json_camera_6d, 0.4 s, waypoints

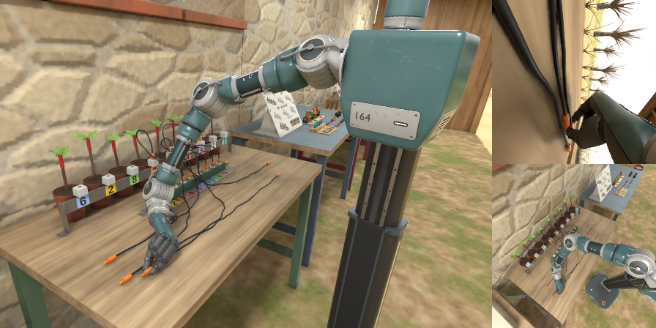R -247 268 770, -41 80 -44, 87 20 -45, 0, tips 14 37 124, 16 59 126, 6 44 67, -10 40 59, -21 39 54. Base. Camera 558, 6 -93 -37
{"arm": {"position": [-0.247, 0.268, 0.770], "rotation": [0.272, 0.572, 0.774, 0.870, 0.198, -0.452], "gripper": 0.000, "thumb": [0.014, 0.037, 0.124], "index": [0.016, 0.059, 0.126], "middle": [0.006, 0.044, 0.067], "ring": [-0.010, 0.040, 0.059], "little": [-0.021, 0.039, 0.054]}, "base": [0.000, 0.000, 0.000]}

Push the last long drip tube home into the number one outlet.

{"arm": {"position": [-0.249, 0.226, 0.768], "rotation": [0.270, 0.470, 0.840, 0.903, 0.178, -0.390], "gripper": 0.000, "thumb": [0.016, 0.045, 0.121], "index": [0.018, 0.046, 0.122], "middle": [0.006, 0.044, 0.063], "ring": [-0.010, 0.041, 0.057], "little": [-0.021, 0.040, 0.052]}, "base": [0.000, 0.000, 0.000]}
